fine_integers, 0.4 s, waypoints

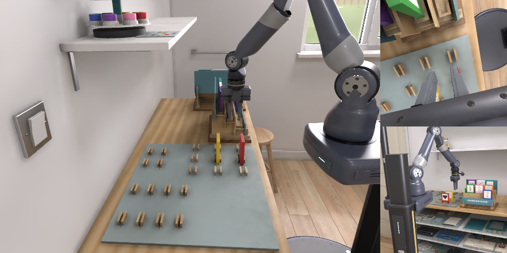R 380 -239 155, 0 0 -100, -99 13 0, 26. Base. Camera 595 812 581, -3 -91 -40, -100 5 -2
37988,-23886,15471,-20767,23571,-16,2636,0,0,0

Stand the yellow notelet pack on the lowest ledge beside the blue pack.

45622,-14809,13489,-20726,23520,46,2636,-13,-2,1
